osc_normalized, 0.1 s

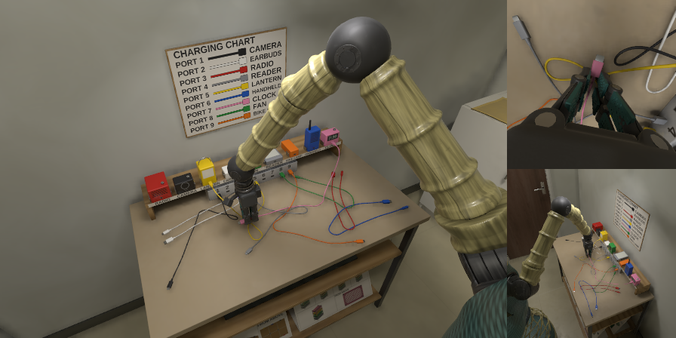R 667 -471 35, -5 -2 -100, 50 -87 -1, 15. Base. Camera 477 211 852, 18 -74 -64, -98 -19 -5

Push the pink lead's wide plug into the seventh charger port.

[-0.002, 0.001, 0.014, 0.000, 0.000, 0.000, 0.86, 0.000, 0.000, 0.000]
